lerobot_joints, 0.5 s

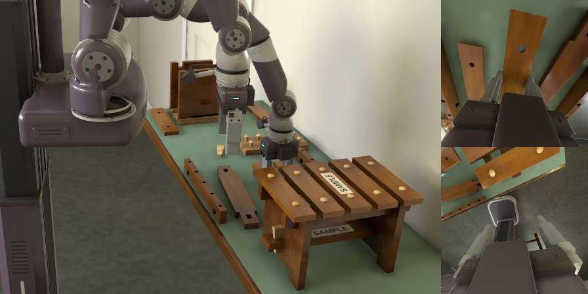R joints 6 3 22 129 1 26 -7, 320 -216 316, 0 1 -100, 0 -100 -1, 94. L joints -13 72 15 66 0 28 -65, 514 88 54, -1 1 -100, -98 -21 1, 49. Torso joints 838. Base. Camera 114 -1382 842, 15 90 -42, 99 -14 5
{"right_j1.pos": 6.3, "right_j2.pos": 3.4, "right_j3.pos": 21.8, "right_j4.pos": 128.6, "right_j5.pos": 0.9, "right_j6.pos": 25.9, "right_j7.pos": -7.0, "right_grip.pos": 100, "left_j1.pos": -12.6, "left_j2.pos": 71.9, "left_j3.pos": 15.3, "left_j4.pos": 65.7, "left_j5.pos": -0.4, "left_j6.pos": 27.6, "left_j7.pos": -64.9, "left_grip.pos": 52, "t1.pos": 837.8, "forward.pos": 0.0, "left.pos": 0.0, "turn_left.pos": 0.0}

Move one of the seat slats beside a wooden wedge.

{"right_j1.pos": 6.3, "right_j2.pos": 3.4, "right_j3.pos": 21.9, "right_j4.pos": 128.6, "right_j5.pos": 0.9, "right_j6.pos": 25.9, "right_j7.pos": -7.0, "right_grip.pos": 100, "left_j1.pos": -3.2, "left_j2.pos": 62.6, "left_j3.pos": 22.9, "left_j4.pos": 78.5, "left_j5.pos": -0.9, "left_j6.pos": 16.3, "left_j7.pos": -81.1, "left_grip.pos": 42, "t1.pos": 837.8, "forward.pos": 0.0, "left.pos": 0.0, "turn_left.pos": 0.0}
